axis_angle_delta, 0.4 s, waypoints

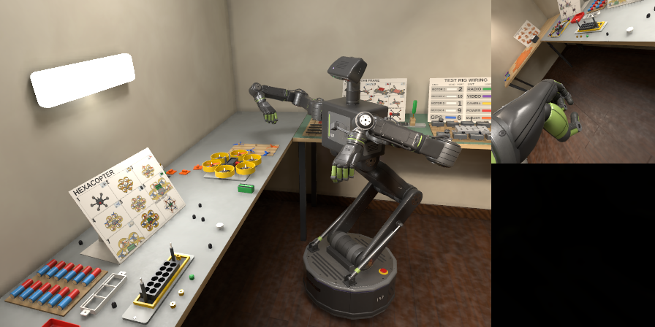R 210 -476 970, 0 -1 -100, -21 98 -1, 8, tips 18 31 107, 18 64 108, 6 43 74, -10 40 66, -21 39 59. L 398 397 1008, 0 0 -100, -94 -35 0, 7, tips 17 -31 106, 18 -63 108, 6 -43 74, -10 -41 66, -21 -39 60. Base. Camera 1141 1296 1590, -36 -85 -39, -90 42 -8

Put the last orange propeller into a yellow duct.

right position: 0.1 0.0 0.0; gripper: 0.7; thumb: 0.0 0.0 0.0; index: 0.0 0.0 0.0; middle: 0.0 0.0 -0.1; ring: 0.0 0.0 0.0; little: 0.1 0.0 -0.1
left position: 0.1 0.0 0.0; rotation: 0.41 0.91 0.04 0.1; gripper: 0.8; thumb: 0.0 0.0 0.0; index: 0.0 0.0 0.0; middle: 0.0 0.0 0.0; ring: 0.0 0.0 0.0; little: 0.0 0.0 0.0
base: 0.0 -0.1 0.7
